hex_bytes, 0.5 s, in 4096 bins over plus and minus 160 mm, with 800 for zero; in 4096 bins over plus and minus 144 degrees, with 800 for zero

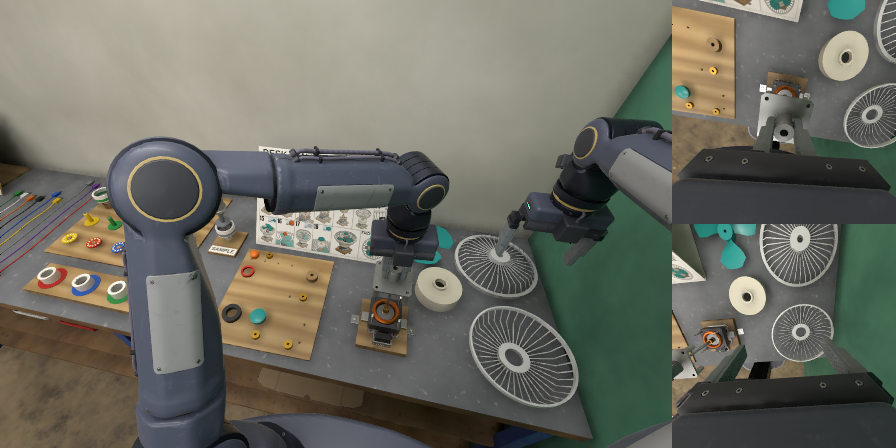R 370 428 347, 0 100 0, 98 0 -20, 110. L 116 483 342, -1 100 0, 99 1 -12, 25. Base. Camera 711, 0 71 70, 100 0 0

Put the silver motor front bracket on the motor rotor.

8007FD7FF8008008000007F181E931800800800FFF800800800
